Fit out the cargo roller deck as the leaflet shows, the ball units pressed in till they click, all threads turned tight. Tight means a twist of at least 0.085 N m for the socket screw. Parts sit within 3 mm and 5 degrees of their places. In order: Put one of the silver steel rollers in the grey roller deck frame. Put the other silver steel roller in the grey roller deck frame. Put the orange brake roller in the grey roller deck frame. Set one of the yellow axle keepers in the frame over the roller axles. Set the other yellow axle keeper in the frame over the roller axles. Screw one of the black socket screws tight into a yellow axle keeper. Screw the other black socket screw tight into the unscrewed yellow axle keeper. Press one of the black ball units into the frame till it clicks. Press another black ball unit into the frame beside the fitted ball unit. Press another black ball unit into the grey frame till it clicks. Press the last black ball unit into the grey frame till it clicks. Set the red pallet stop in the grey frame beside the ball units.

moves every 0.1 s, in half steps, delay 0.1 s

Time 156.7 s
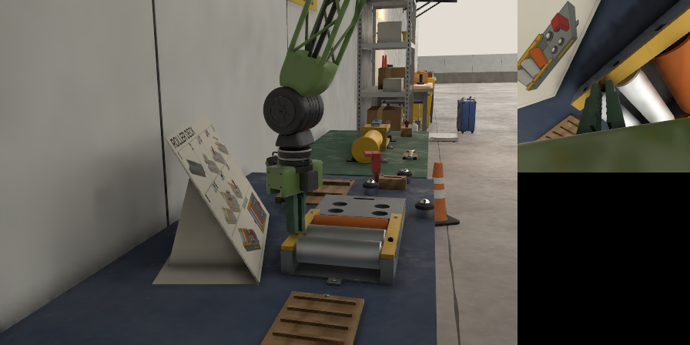C512 R515586495500600500571500571009e564423464

R500500500500532500497
R500500500500562500500
R499500499500576500500
R499500499500580500500
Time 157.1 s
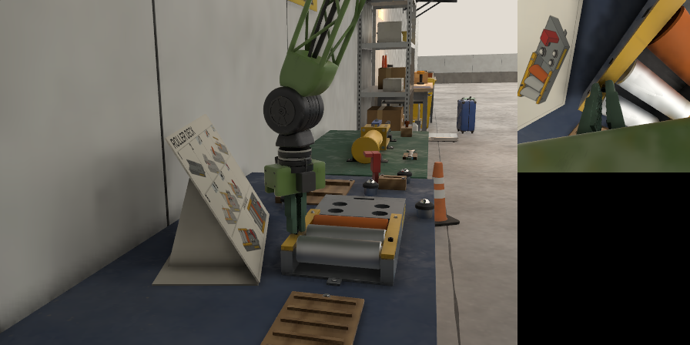C512 R515587495500600500589500545009e564423464

R499500499500582500500
R499500499500580500500
R499500499500580500500
R499500499500580500500
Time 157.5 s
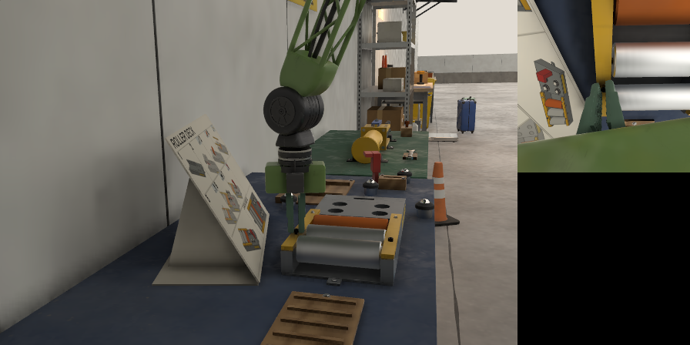C512 R515587495500600500599500485009e564423464

R499500499500580500500
R499500499500580500500
R499500499500580500500
R499500499500580500500
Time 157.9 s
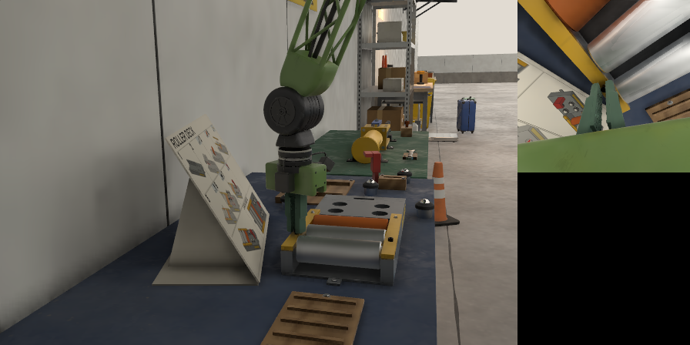C512 R515587495500600500572500431009e564423464

R497500500500580500500
R497500500500580500500
R497500500501580501500
R497500500501580501500
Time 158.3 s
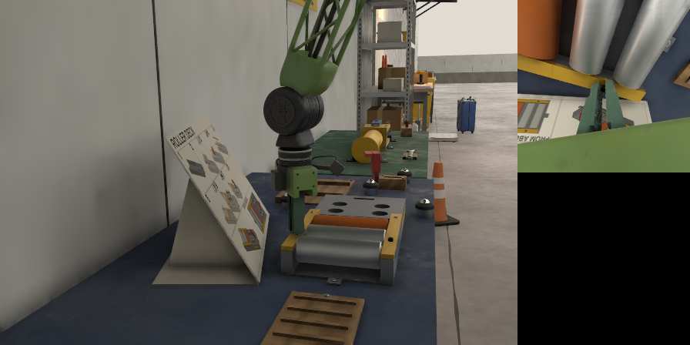C512 R516587495500600500519500402009e564423464

R497500500500580500500
R497500500499580501500
R497500500501582501500
R497500500500582500500
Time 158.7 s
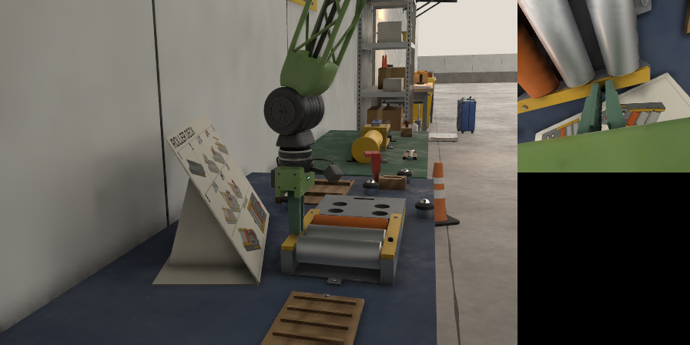C512 R515587495500600500458500409009e564423464

R497500500500580500500
R497500500501580501500
R497500500501580501500
R499500501499580501500
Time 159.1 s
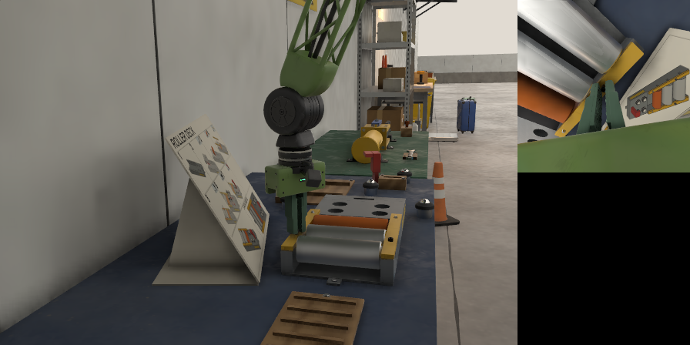C512 R515587495500600500413500450009e564423464

R499500501499580501500
R499500501500580500500
R499500501500580500500
R499500501501580501500
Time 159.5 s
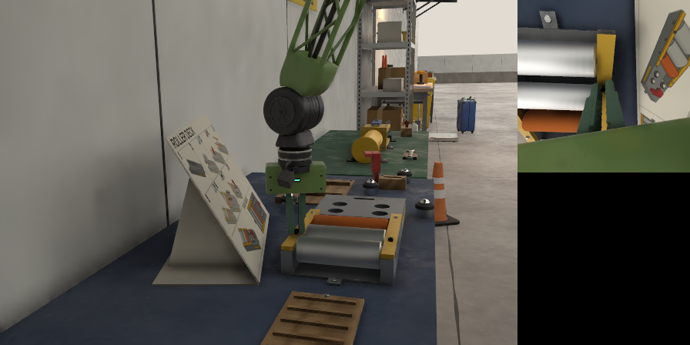C512 R515587495500600500400500509009e564423464

R499500501501580501500
R499500501500580500500
R500500500500580500500
R500500500500580500500
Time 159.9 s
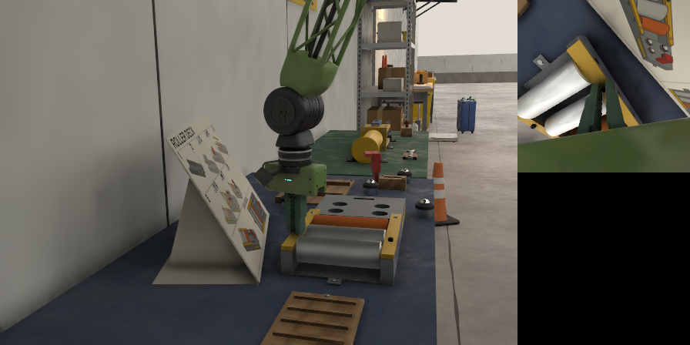C512 R515587495500600500424500565009e564423464

R500500500500580500500
R500500500500580500500
R500500500500580500500
R500500500500580500500
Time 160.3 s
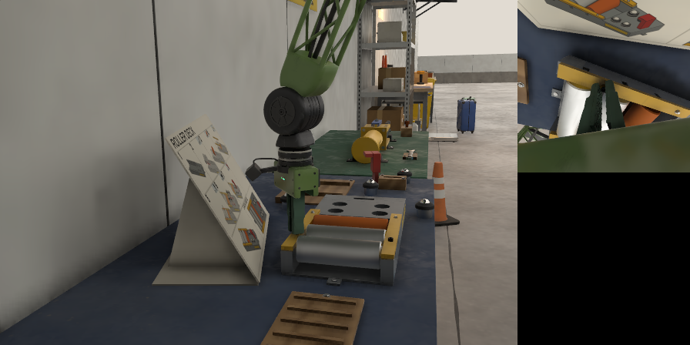C512 R515587495500600500483500599009e564423464

R500500500500580500500
R500500500500572500500
R500500500500542500500
R500500500500514500500
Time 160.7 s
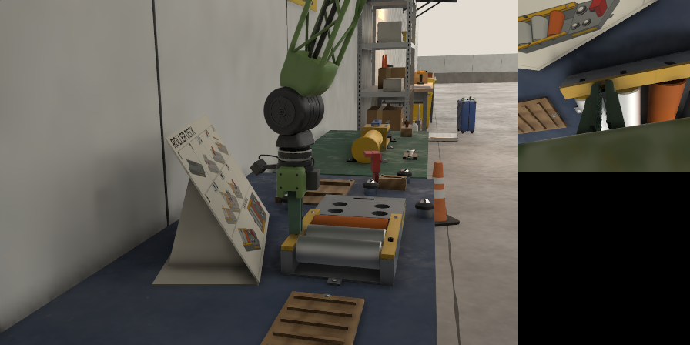C512 R515587495500600500530500595009e564423464

hold
hold
R500500500500500500507
hold
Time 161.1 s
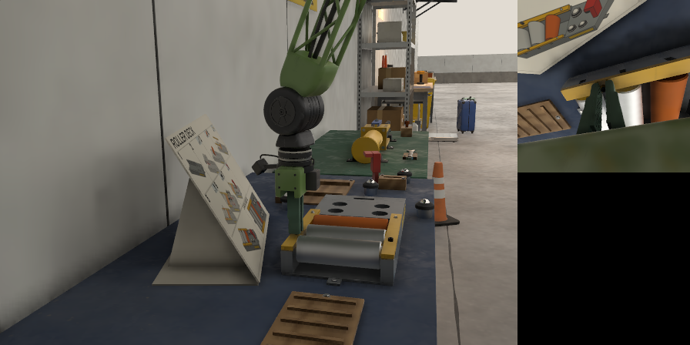C512 R515587495500600500533500594009e564423464

hold
hold
R500500500500492500500
R500500500500462500500
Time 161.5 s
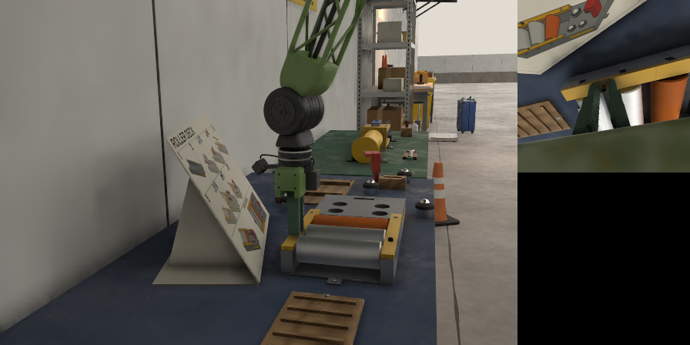C512 R515587495500600500532500595016e564423464

R500500500500432500500
R500500500500422500500
R500500500500420500500
R500500500500420500500
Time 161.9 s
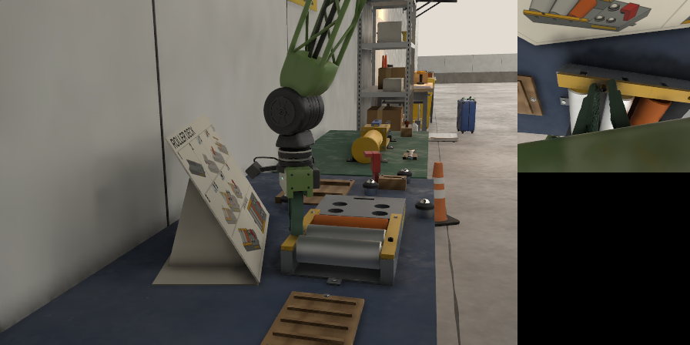C512 R515587495500600500475500597016e564423464

R500500500500420500500
R500500500500420500500
R500500500500420500500
R500500500500420500500
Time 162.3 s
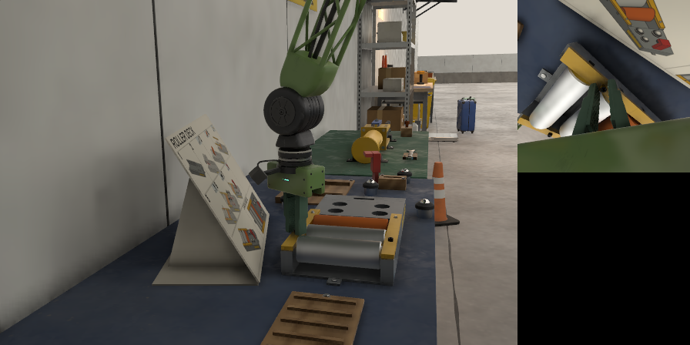C512 R515587495500600500429500571016e564423464

R500500500500420500500
R500500500500420500500
R500500500500420500500
R500500500500420500500
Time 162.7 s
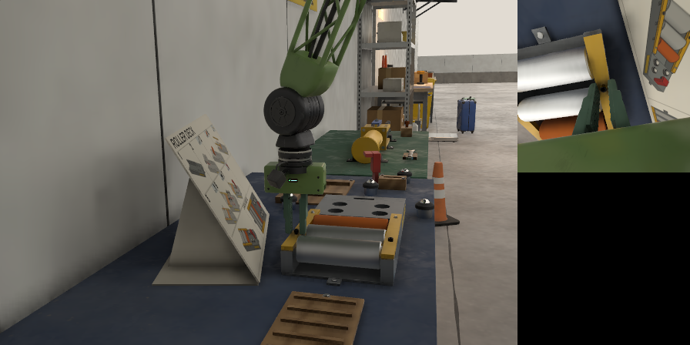C512 R515587495500600500400500509016e564423464

R500500500500420500500
R500500500500420500500
R500500500500420500500
R500500500500420500500
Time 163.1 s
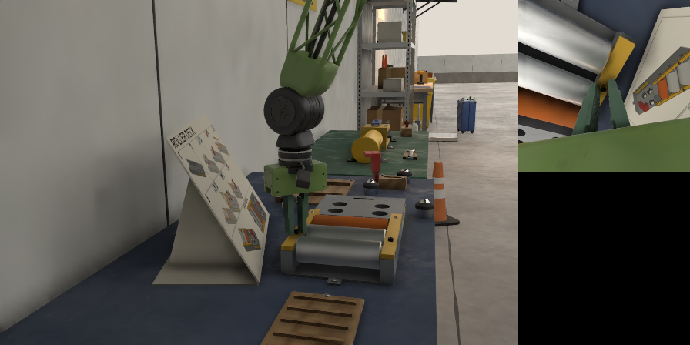C512 R515587495500600500410500457016e564423464

R500500500500420500500
R500500500500420500500
R500500500500420500500
R500500500500420500500
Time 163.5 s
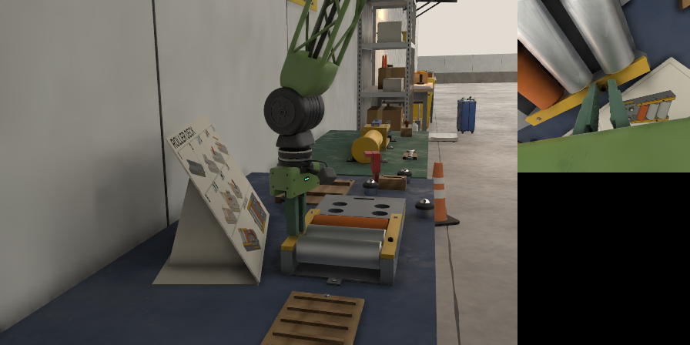C512 R515587495500600500452500413016e564423464

R500500500500420500500
R500500500500420500500
R500500500500420500500
R500500500500420500500
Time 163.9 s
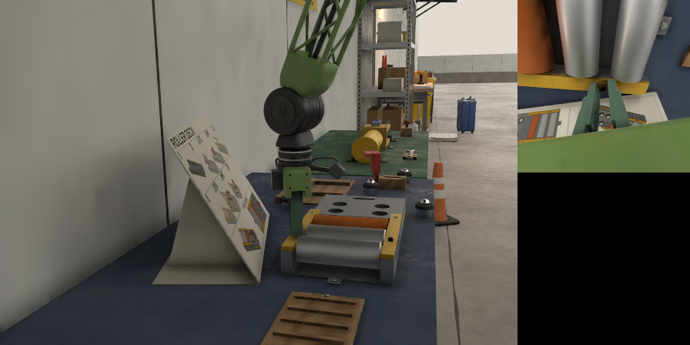C512 R515587495500600500511500401016e564423464

R500500500500420500500
R500500500500420500500
R500500500500418500500
R500500500500418500500
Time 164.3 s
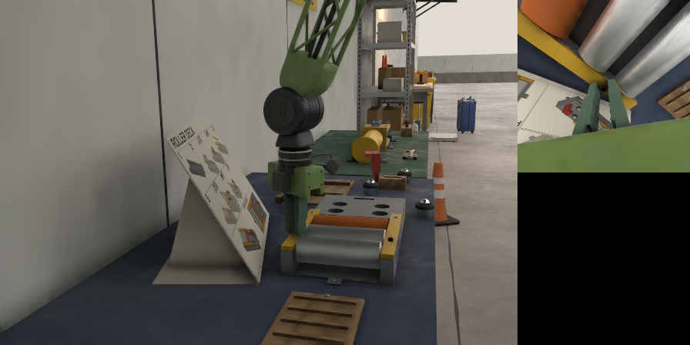C512 R515587495500600500567500425016e564424464

R500500500500420500500
R500500500500420500500
R500500500500420500500
R500500500500420500500
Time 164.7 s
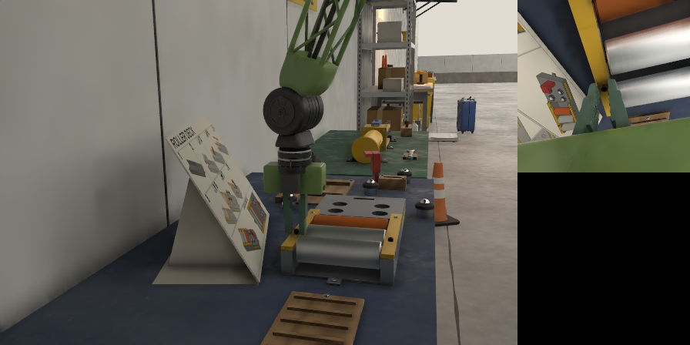C512 R515587495500600500599500486016e564424464

R500500500500420500500
R500500500500420500500
R500500500500420500500
R500500500500420500500
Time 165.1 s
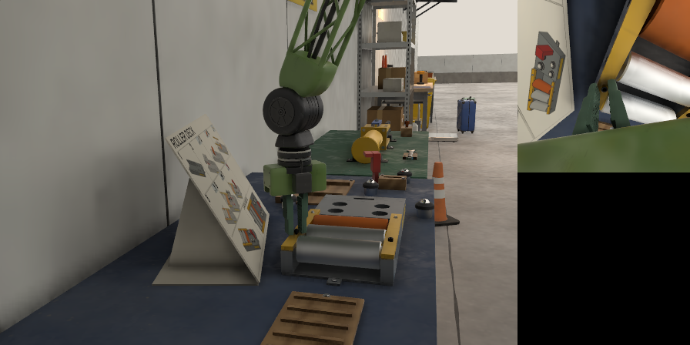C512 R515587495500600500592500539016e564424464

R500500500500434500500
R500500500500464500500
hold
hold
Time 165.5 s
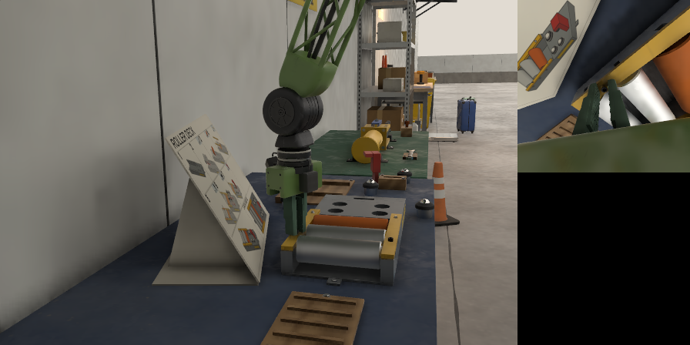C512 R515587495501600500571500571016e564424464

R500500500500502500492
hold
hold
R500498500499500501497
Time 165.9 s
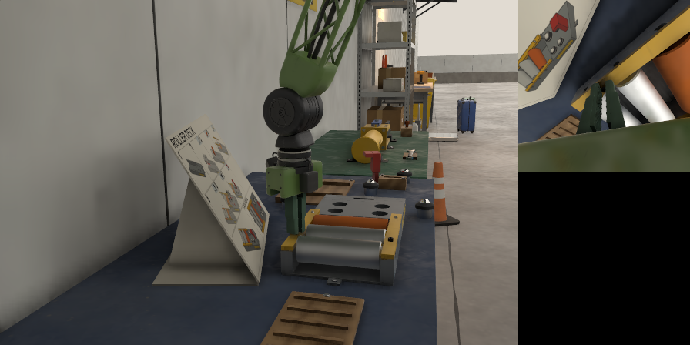C512 R515587495501600500571500570009e564424464

hold
hold
R500498500500512500500
R500498500500544500500
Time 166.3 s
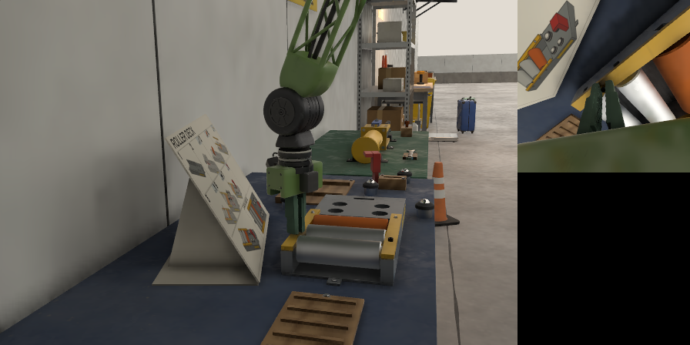C512 R515587495500600500572500570009e564424464

R500498500500570500500
R499498499500580500500
R499498499500580500500
R500498500500580500500
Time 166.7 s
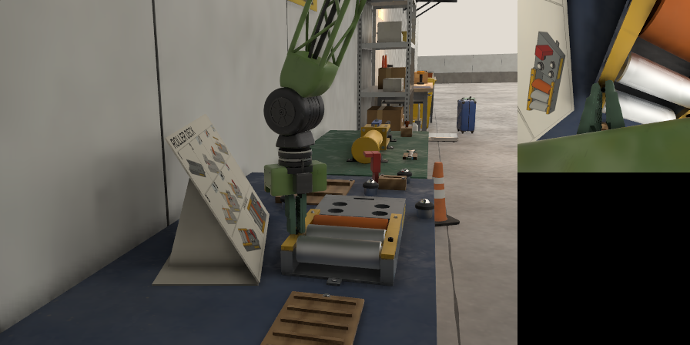C512 R515587495500600500597500524009e564424464

R500498500500580500500
R499498499500580500500
R499498499500580500500
R499498499500580500500
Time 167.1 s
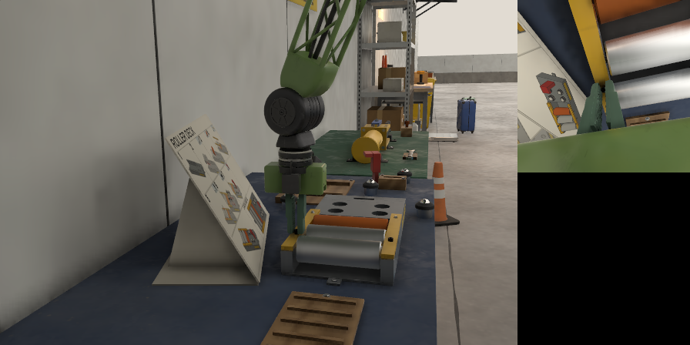C512 R515587495500600500593500464009e564424464

R499498499500580500500
R499498499500580500500
R499498499500580500500
R499498499500580500500
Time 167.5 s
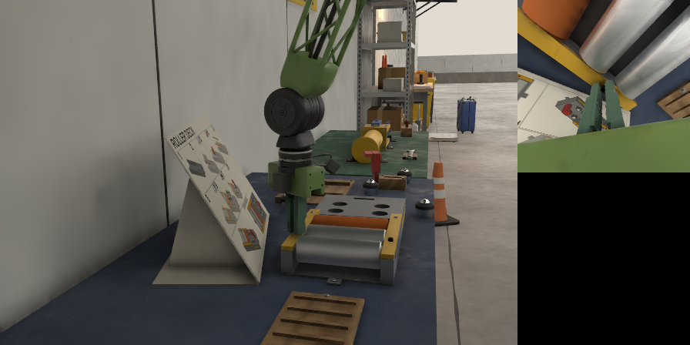C512 R515587495500600500555500417009e564424464

R497498500500580500500
R497498500500580500500
R497498500499580501500
R497498500499580501500
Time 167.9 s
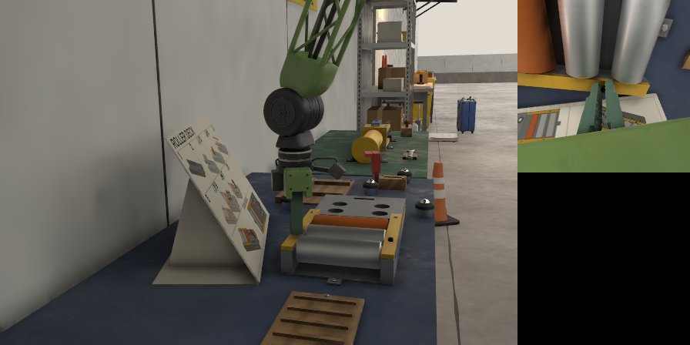C512 R515587495500600500490500401009e564424464

R497498500500580500500
R497498500501580501500
R497498500501582501500
R497498500500582500500
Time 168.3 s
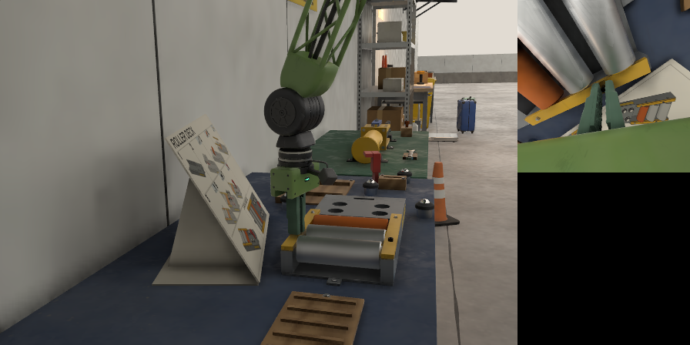C512 R515587495500600500440500420009e564424464

R497498500500580500500
R499498501500580500500
R499498501500580500500
R499498501501580501500
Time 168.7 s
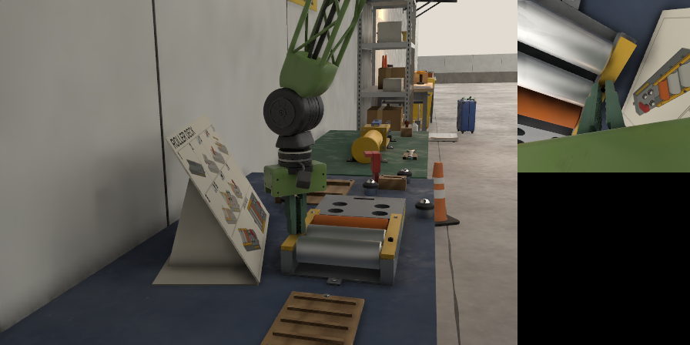C512 R515587495501600500405501470009e564424464

R499498501501580501500
R499498501500580500500
R499498501500580500500
R499498501501580501500
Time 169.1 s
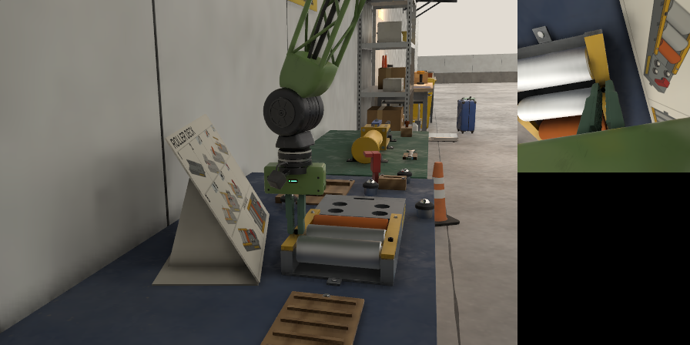C512 R515587495500600500405501531009e564424464

R499498501501580501500
R500498500500580500500
R500498500500580500500
R500498500500580500500
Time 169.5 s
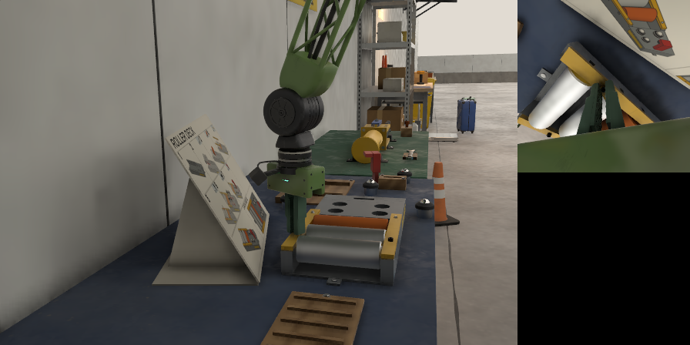C512 R515587495500600500440500580009e564424464

R500498500500580500500
R500498500500580500500
R500498500500580500500
R500498500500580500500
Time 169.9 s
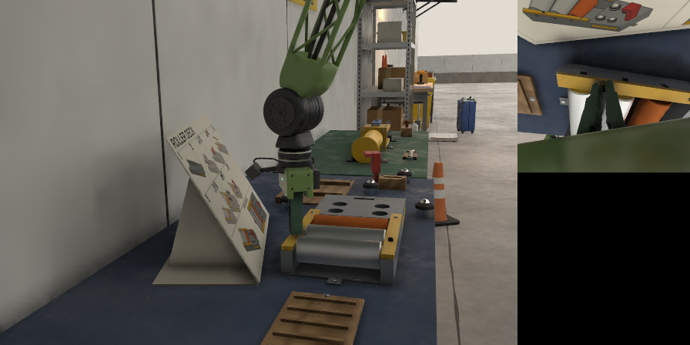C512 R515587495500600500497500600009e564424464

R500498500500562500500
R500498500500530500500
hold
hold
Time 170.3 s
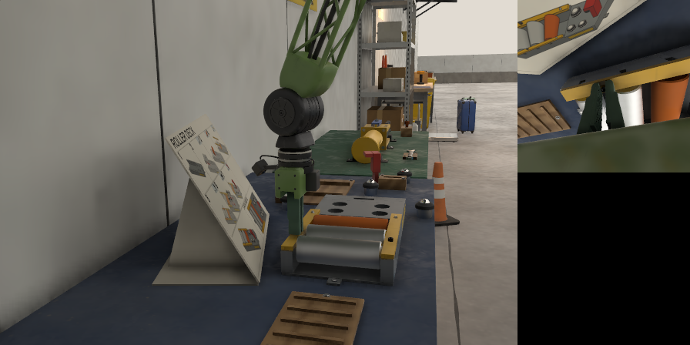C512 R515587495500600500533500594009e564424464

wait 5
R500496500500500500507
hold
hold
hold
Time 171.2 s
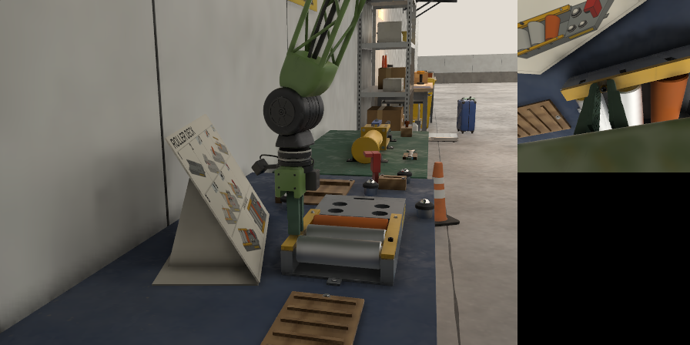C512 R515587495500600500533500594016e564423464

R500502500500482500500
R500500500500448500500
R500500500500426500500
R500500500500420500500
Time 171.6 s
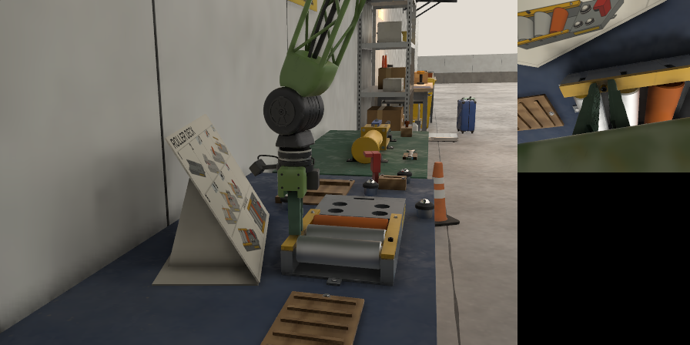C512 R515587495500600500515500599016e564423464

R500500500500420500500
R500500500500420500500
R500500500500420500500
R500500500500420500500
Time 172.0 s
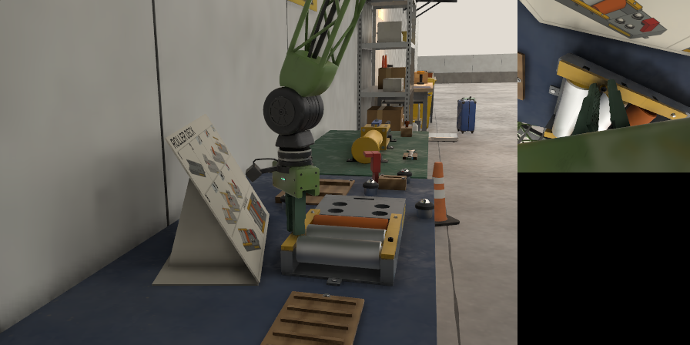C512 R515587495500600500448500586016e564423464

R500500500500420500500
R500500500500420500500
R500500500500420500500
R500500500500420500500
